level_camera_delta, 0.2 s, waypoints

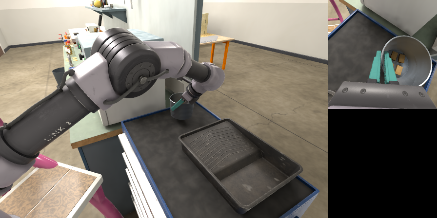R 39 439 713, -51 77 38, 55 -5 84, 8. Camera 540, -1 53 85, 100 3 0

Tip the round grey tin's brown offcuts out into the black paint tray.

R510453483500500500492
